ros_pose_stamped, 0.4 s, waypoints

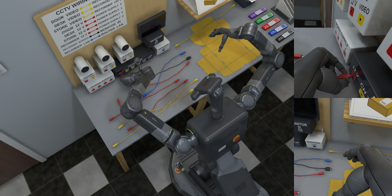R 465 -296 1057, 12 46 -88, 97 -24 0, 96, tips 15 -12 123, 21 106 124, 4 106 125, -13 107 122, -28 104 102. L 704 234 842, 71 1 -71, 2 -100 0, 1, tips 14 -36 124, 16 -58 125, 7 -45 66, -10 -42 59, -21 -40 53. Base. Camera -133 548 2246, 39 -23 -89, -55 -83 -3
right_pose: {position: {x: 0.4650, y: -0.2955, z: 1.0567}, orientation: {x: -0.765, y: -0.596, z: -0.194, w: 0.149}}
right_gripper: {position: 0.0960}
right_thumb: {thumb_x: 0.0150, thumb_y: -0.0120, thumb_z: 0.1231}
right_index: {index_x: 0.0211, index_y: 0.1057, index_z: 0.1242}
right_middle: {middle_x: 0.0040, middle_y: 0.1063, middle_z: 0.1253}
right_ring: {ring_x: -0.0125, ring_y: 0.1067, ring_z: 0.1216}
right_little: {little_x: -0.0281, little_y: 0.1044, little_z: 0.1022}
left_pose: {position: {x: 0.7036, y: 0.2337, z: 0.8424}, orientation: {x: -0.924, y: -0.007, z: -0.382, w: 0.005}}
left_gripper: {position: 0.0008}
left_thumb: {thumb_x: 0.0142, thumb_y: -0.0356, thumb_z: 0.1237}
left_index: {index_x: 0.0159, index_y: -0.0582, index_z: 0.1254}
left_middle: {middle_x: 0.0067, middle_y: -0.0445, middle_z: 0.0658}
left_ring: {ring_x: -0.0097, ring_y: -0.0418, ring_z: 0.0586}
left_little: {little_x: -0.0213, little_y: -0.0403, little_z: 0.0532}
base: {forward: 0.0000, left: 0.0000, turn_left: 0.000}

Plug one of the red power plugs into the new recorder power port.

right_pose: {position: {x: 0.4650, y: -0.2956, z: 1.0566}, orientation: {x: -0.765, y: -0.597, z: -0.193, w: 0.149}}
right_thumb: {thumb_x: 0.0149, thumb_y: -0.0120, thumb_z: 0.1231}
left_pose: {position: {x: 0.7076, y: 0.2332, z: 0.8423}, orientation: {x: -0.924, y: -0.007, z: -0.382, w: 0.005}}
left_gripper: {position: 0.0000}
left_thumb: {thumb_x: 0.0157, thumb_y: -0.0458, thumb_z: 0.1207}
left_index: {index_x: 0.0179, index_y: -0.0461, index_z: 0.1216}
left_middle: {middle_x: 0.0067, middle_y: -0.0446, middle_z: 0.0633}
left_ring: {ring_x: -0.0107, ring_y: -0.0428, ring_z: 0.0570}
left_little: {little_x: -0.0219, little_y: -0.0418, little_z: 0.0512}
base: {forward: 0.0000, left: -0.0001, turn_left: 0.000}
